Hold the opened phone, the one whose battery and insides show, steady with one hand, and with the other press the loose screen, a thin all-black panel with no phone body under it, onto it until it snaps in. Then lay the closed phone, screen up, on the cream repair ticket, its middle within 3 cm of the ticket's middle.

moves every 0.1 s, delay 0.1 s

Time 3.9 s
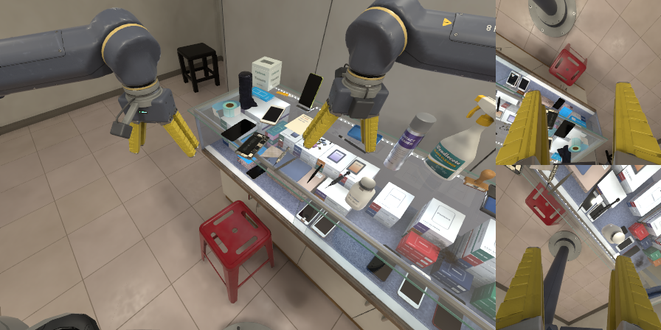C547 R550588346500600500599500490110e628536309 L446594347500600500400500510110e364545325

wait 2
L502501500
L504502500499500499500
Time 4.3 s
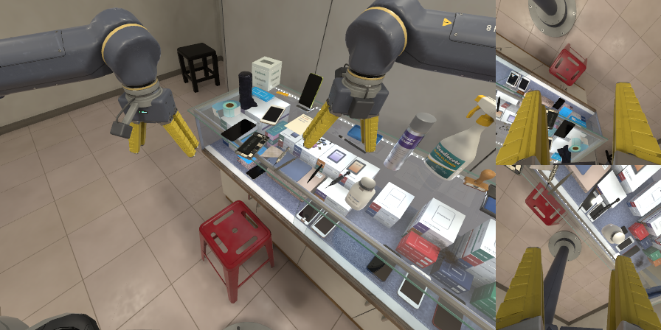C547 R550588346500600500599500490110e628536309 L446594347500600500400500510110e364545325

L507503499498500497500e501500501
L510504498498500496500e501499501
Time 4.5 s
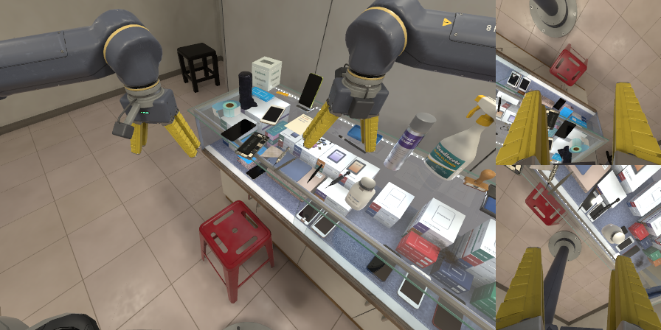C547 R550588346500600500599500490110e628536309 L448595347502600499400502510110e364545325

L513505498497500495500e503500502
L516506497496500494500e504501503
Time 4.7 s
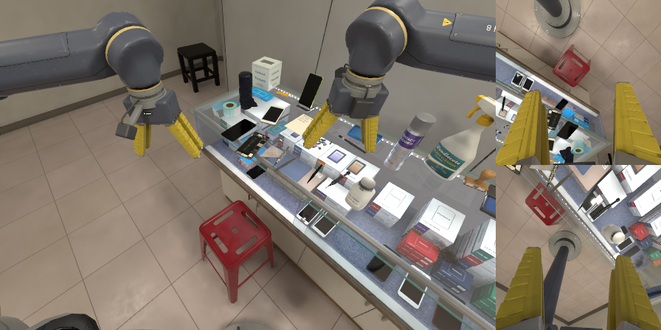C547 R550588346500600500599500490110e628536309 L450595347504600497401504510110e365545325

L518507497496499493500e504502504
L521507496496499492500e504502504
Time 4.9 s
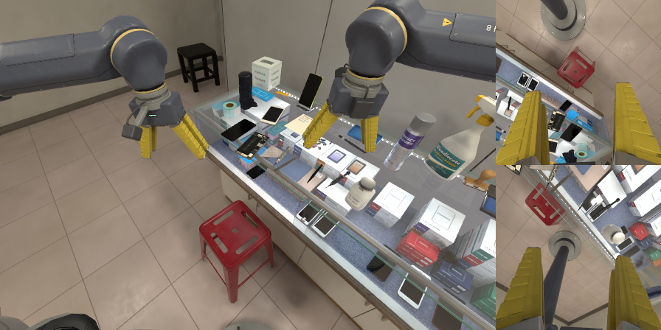C547 R550588346500600500599500490110e628536309 L454597346509599494401509509110e365545326

L524508495494498491500e505502504
L527508494493497490500e506502505
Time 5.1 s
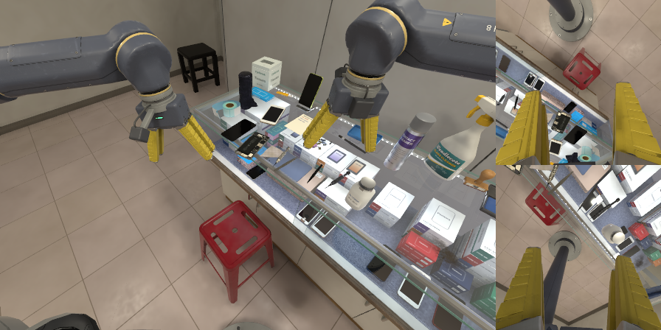C547 R550588346500600500599500490110e628536309 L460599345516598490402517507110e367546328

L529507493492496489500e506502505
L532505493491495488500e506503505
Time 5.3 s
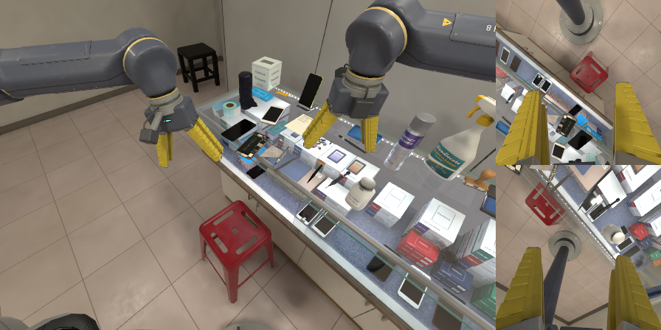C547 R550588346500600500599500490110e628536309 L464600344521597486403522504110e368546328

L534504493491494487500e506503505
L536503494490492486500e507504505
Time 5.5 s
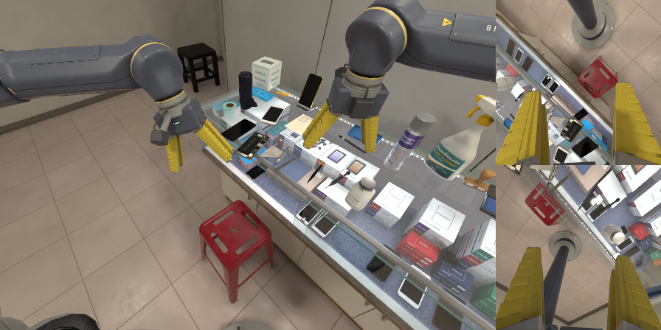C547 R550588346500600500599500490110e628536309 L473601342533592480406533497110e371546331

L538501494488490485500e507504506
L539499496487488485500e507504506
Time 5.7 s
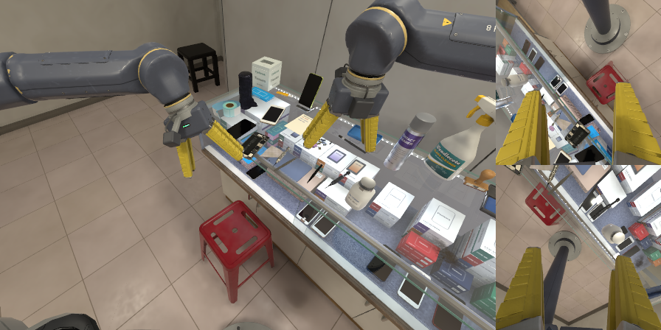C547 R550588346500600500599500490110e628536309 L481602341543586475410542487110e372547332

L539498499487487485500e508504506
L539496503486485485500e508504506
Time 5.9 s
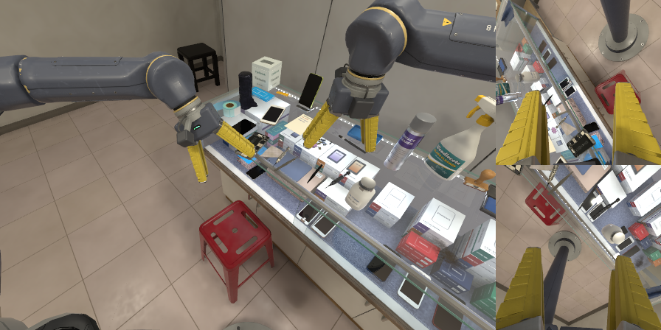C547 R550588346500600500599500490110e628536309 L487602340552581472414547478110e373547333

L538495506485483486500e508504506
L537495510484481486500e509505506
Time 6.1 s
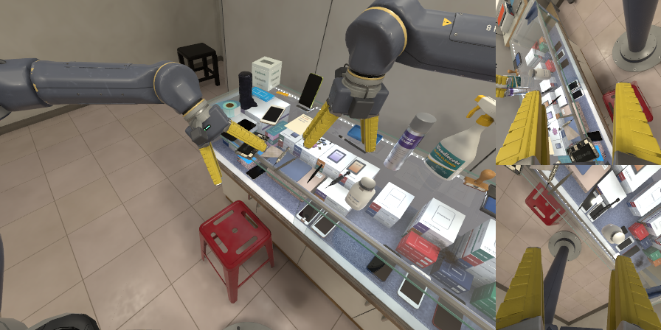C547 R550588346500600500599500490110e628536309 L495601341563572470423552464110e376548334

L536495515484479487500e509505506
L533495521484478487500e509505506
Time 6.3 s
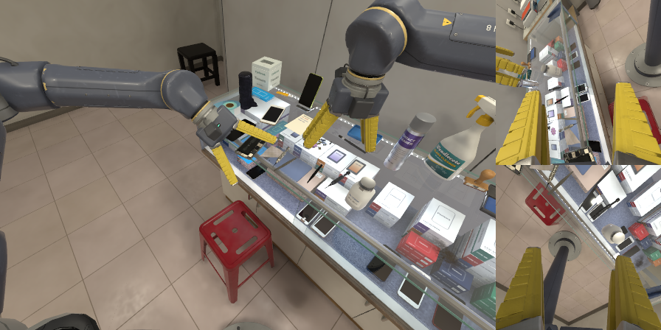C547 R550588346500600500599500490110e628536309 L503600343573562472434553447110e378548336

L530497526484476488500e509505506
L525500530483475489500e509506506
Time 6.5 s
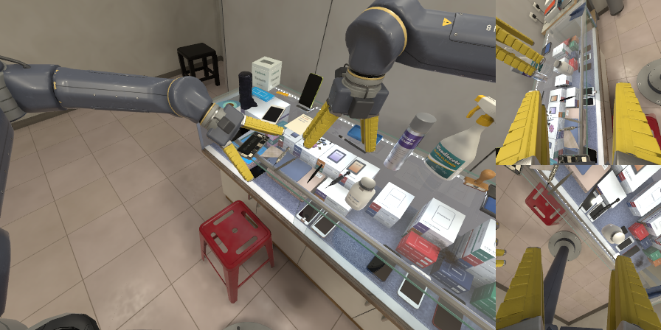C547 R550588346500600500599500490110e628536309 L510599348582553478448551431110e380549337

L521503534484475491500e510506506
L517506539484474492500e510505506
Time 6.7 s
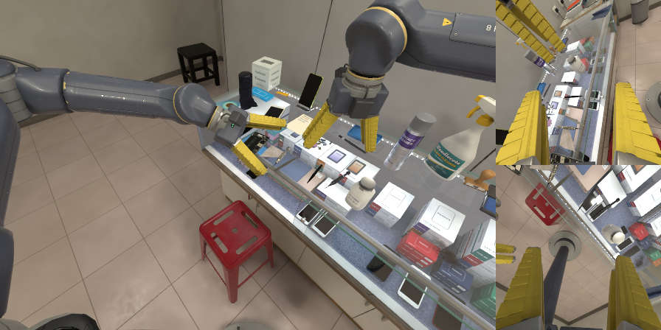C547 R550588346500600500599500490110e628536309 L515599355589544487465545417110e382550339

L512509540485473493500e510504506
L506512542486473494500e509504505
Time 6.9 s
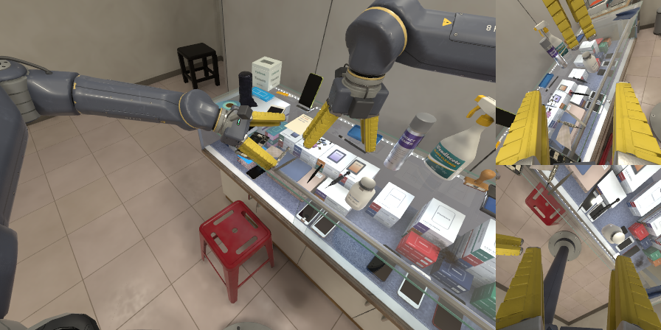C547 R550588346500600500599500490110e628536309 L519601363592539499484535408110e385551340

L501515542487473494500e509504505
L497518542488474495500e510503505
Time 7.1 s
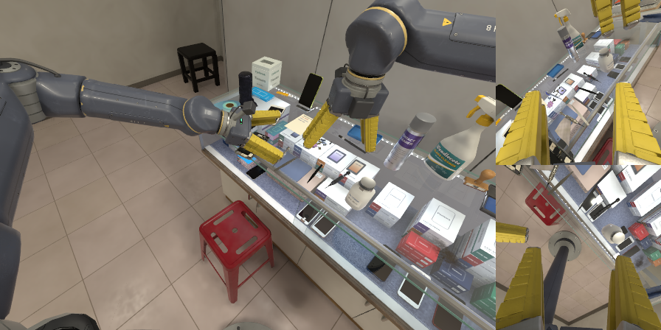C547 R550588346500600500599500490110e628536309 L520603372593536513503526404110e387552341

L492521541489474497500e510502505
L488523538490475498500e510502505
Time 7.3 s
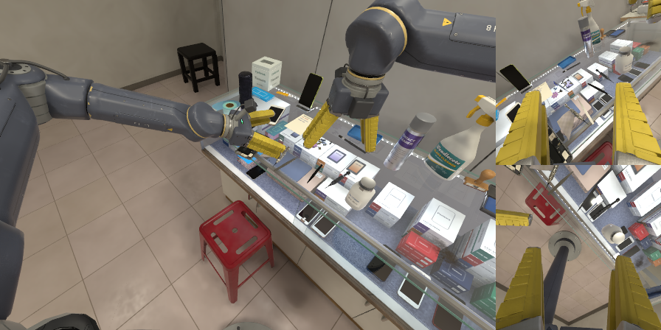C547 R550588346500600500599500490110e628536309 L519607380590535526522517404110e389553342

L485524535491476499500e510502505
L483523532492477500500e509502504
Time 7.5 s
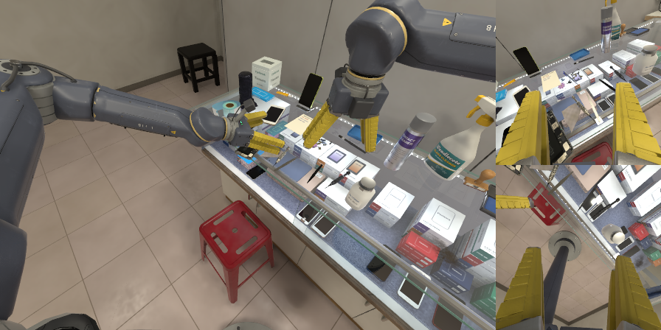C547 R550588346500600500599500490110e628536309 L516612388585536539538510408110e391554343

L481522529493478501500e509501504
L480521526495480501500e508501504
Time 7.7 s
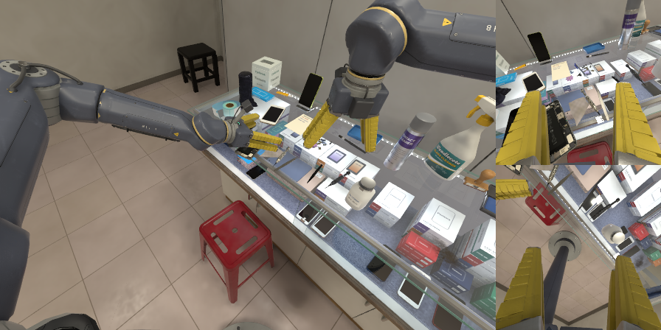C547 R550588346500600500599500490110e628536309 L512618396575539553556503417110e393555345

L480520522496482501500e508501503
L480519518496484501500
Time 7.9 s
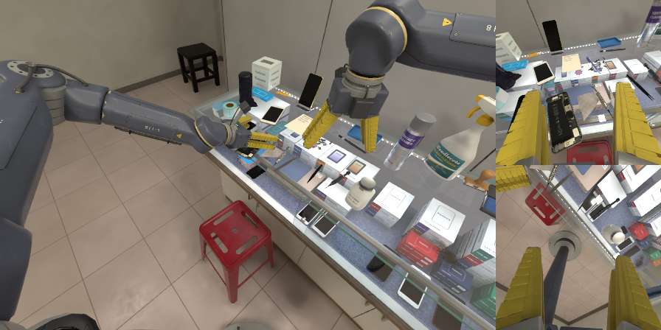C547 R550588346500600500599500490110e628536309 L508621400570541559564502423110e394555345

L481517515497486502500
L483514513497487502500
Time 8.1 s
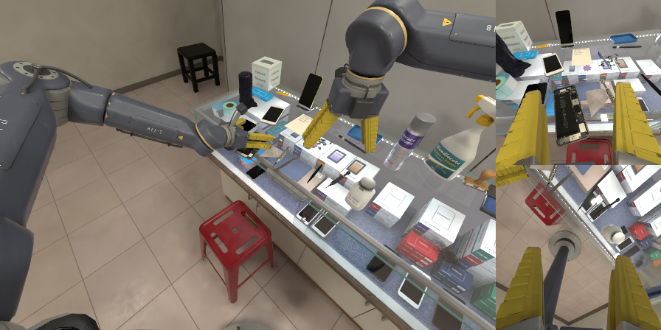C547 R550588346500600500599500490110e628536309 L504625404563543565572500431110e395556346

L485511510498489502500e506498503
L488510508498492501500e505498502
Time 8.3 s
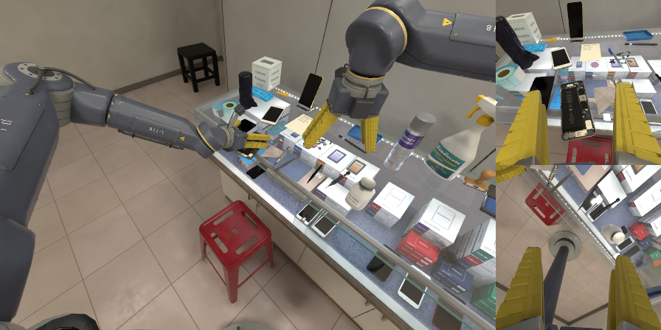C547 R550588346500600500599500490110e628536309 L500629407555546570579500439110e397556346

L490507506499494501500
L493505504499495501500
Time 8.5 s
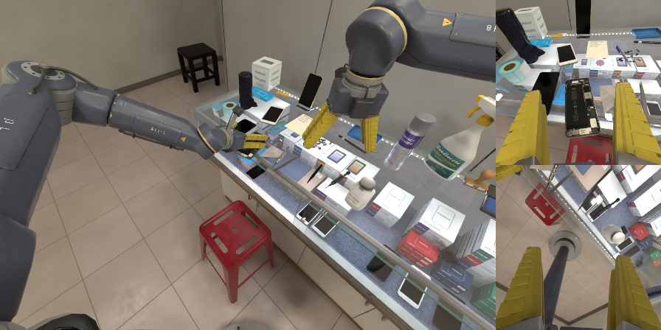C547 R550588346500600500599500490110e628536309 L498630408551546572582500442110e397556346

hold
L499501500
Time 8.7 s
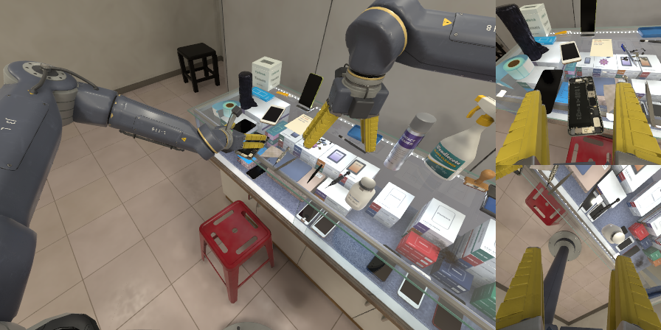C547 R550588346500600500599500490110e628536309 L497631409550547573583500444110e398556346

hold
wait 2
L501502501500500500460
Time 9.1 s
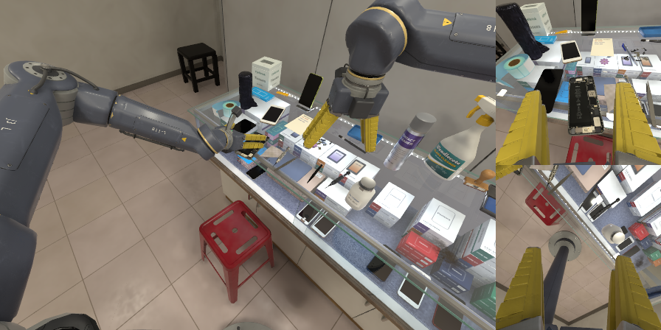C547 R550588346500600500599500490110e628536309 L497631409549547573583500444110e398556346

L503505502500500500460
L505509503500500500460
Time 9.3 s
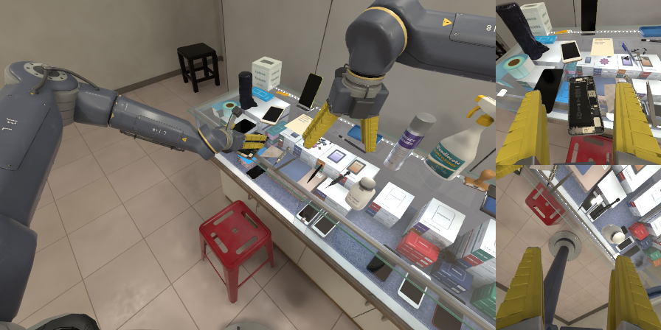C547 R550588346500600500599500490110e628536309 L497632409549547573583500444110e398556347

L506511503
L506512504
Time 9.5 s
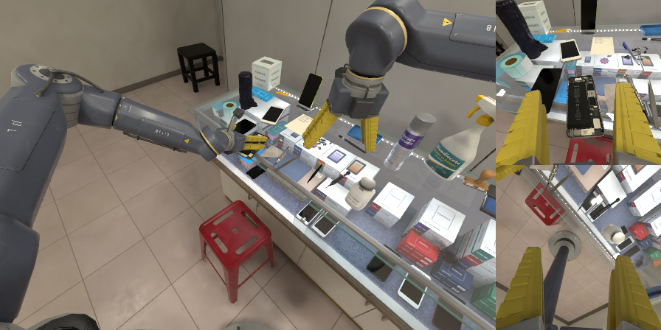C547 R550588346500600500599500490110e628536309 L498634409549547573583500444107e399558347

L506513504500500500460
L506514504500500500460
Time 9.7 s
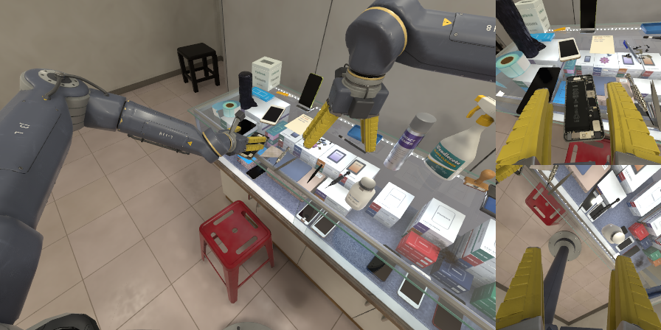C547 R550588346500600500599500490110e628536309 L500636410549547573583500444085e401560347

L505513503501500500468
L503511502
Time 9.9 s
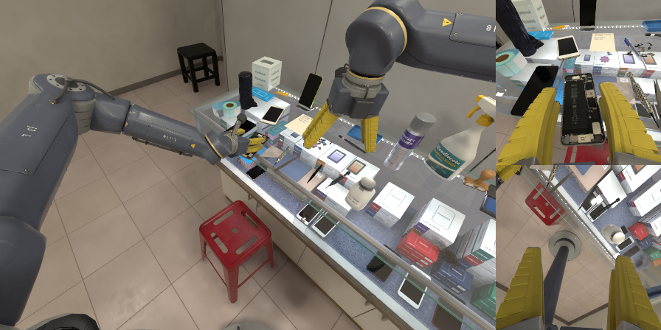C547 R550588346500600500599500490110e628536309 L501640411549547573583500444062e403564348

L501509501
L501507501
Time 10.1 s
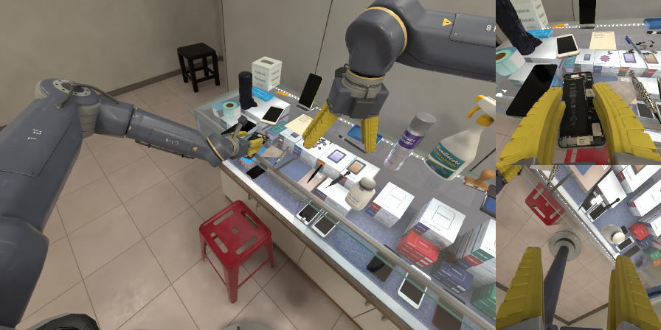C547 R550588346500600500599500490110e628536309 L501641411549547573583500444047e403565348

L500507500
L498505498499501500500
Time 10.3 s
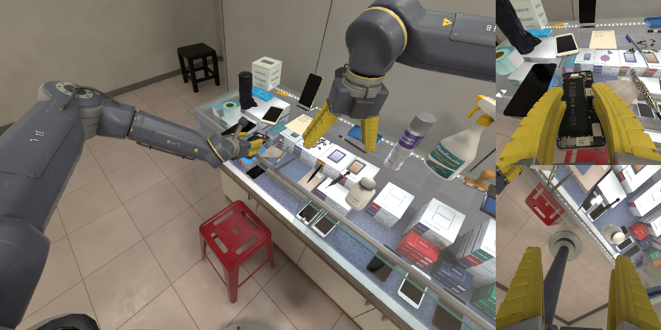C547 R550588346500600500599500490110e628536309 L502642412549546574583500444047e404567348

L496505496499503500500
L493504493499504500500
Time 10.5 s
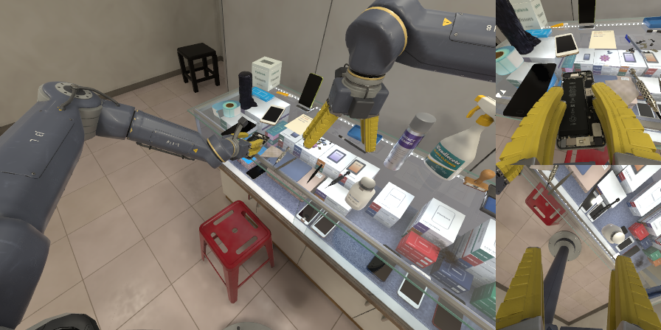C547 R550588346500600500599500490110e628536309 L501642411550546573582500443047e403567348

L492505491499505500500
L492505492499506500500
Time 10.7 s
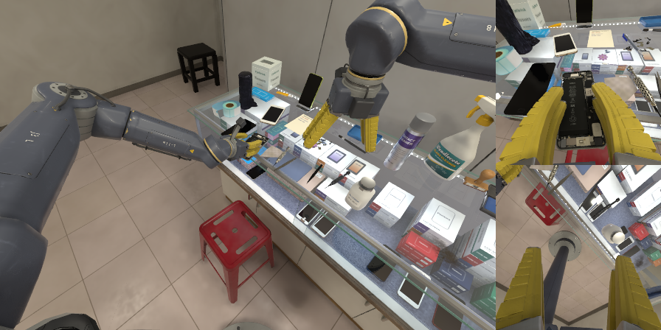C547 R550588346500600500599500490110e628536309 L500642410553546571581500441047e401567347

L493505492499505501500
L494504493499504501500
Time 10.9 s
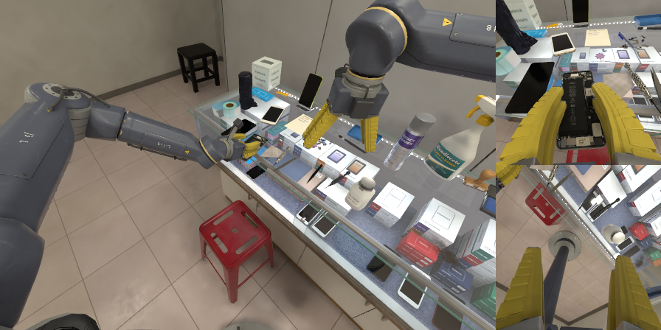C547 R550588346500600500599500490110e628536309 L499642409555546569578500437047e398566346

L496504495499503500500
L497504497500502500500
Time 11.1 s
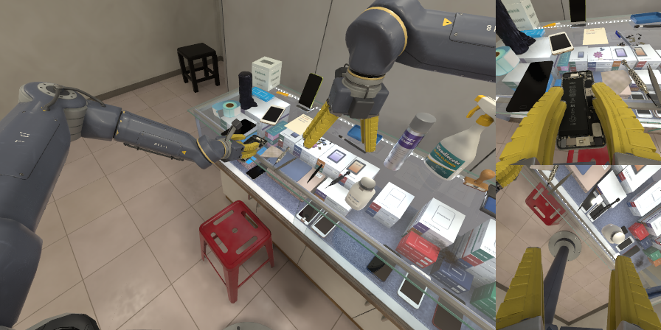C547 R550588346500600500599500490110e628536309 L498642407557547568576500435047e397566346

hold
hold
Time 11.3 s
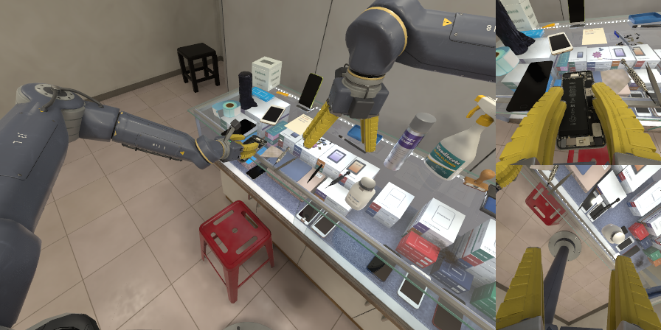C547 R550588346500600500599500490110e628536309 L497642407558546567576501435047e396566345

hold
L498496501499500500504
L496488506
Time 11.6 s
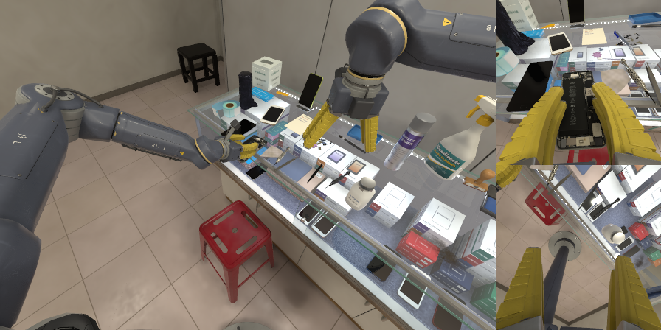C547 R550588346500600500599500490110e628536309 L497642407558546567576500435047e396566345

L492486520500501500500
L487491533
